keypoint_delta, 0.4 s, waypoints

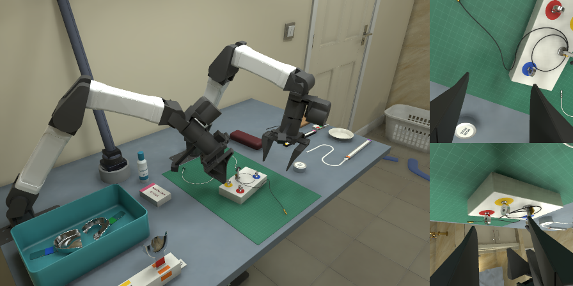R 18 545 802, 69 73 4, -7 2 100, 62. L 185 516 826, -17 98 -6, -85 -12 52, 75. Camera 617, 0 48 88, 100 0 0

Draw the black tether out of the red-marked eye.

R479438494507494489504493516 L500474500497501502505500497
